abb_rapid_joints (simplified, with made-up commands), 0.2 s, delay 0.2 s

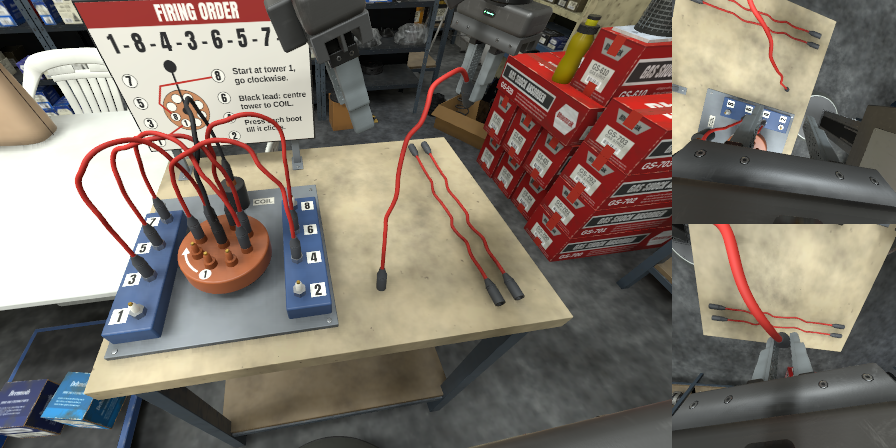R joints 142 25 -135 83 -75 45 25, 566 -313 302, 7 2 -100, 93 37 7, 18. L joints 137 1 -95 86 -63 46 106, 436 -88 359, 1 -32 -95, -100 -6 1, 56. Torso joints 668. Base. Head -10 48. Camera 128 -13 513, 66 -12 -74, -18 -98 0
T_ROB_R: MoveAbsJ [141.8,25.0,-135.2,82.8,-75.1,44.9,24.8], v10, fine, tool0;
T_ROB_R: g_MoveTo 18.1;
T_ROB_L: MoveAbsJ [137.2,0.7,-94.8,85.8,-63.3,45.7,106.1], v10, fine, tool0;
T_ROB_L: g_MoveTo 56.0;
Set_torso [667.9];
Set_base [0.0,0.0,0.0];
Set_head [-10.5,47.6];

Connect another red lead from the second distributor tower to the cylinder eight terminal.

T_ROB_R: MoveAbsJ [138.6,38.1,-130.4,86.0,-72.7,45.2,35.9], v300, fine, tool0;
T_ROB_R: g_MoveTo 0.0;
T_ROB_L: MoveAbsJ [132.2,-8.1,-98.5,84.3,-60.5,40.2,109.2], v300, fine, tool0;
